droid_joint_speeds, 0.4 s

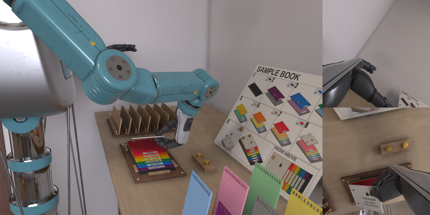R joints 37 17 -40 64 61 -99 84, 386 -104 63, -58 72 -39, 9 -42 -90, 0, tips 16 41 124, 20 53 125, 5 52 125. L joints -39 32 17 121 -14 25 122, 347 293 286, 54 -84 -6, -80 -49 -34, 96, tips 15 12 123, 21 -106 124, 4 -106 125. Torso joints 462. Base. Camera 151 -943 384, 27 93 -25, 96 -28 -1

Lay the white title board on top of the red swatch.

[-0.03, 0.03, -0.04, 0.15, -0.09, 0.04, 0.06, 0.99, -0.004, -0.055, 0.019, 0.002, 0.039, 0.014, -0.001, 0.026, 0.009, 0.00, 0.00, 0.00, 0.00, 0.00, 0.00, 0.00, 0.00, 0.000, 0.000, 0.000, 0.000, 0.000, 0.000, 0.000, 0.000, 0.000, 0.000, 0.000, 0.000, 0.000]
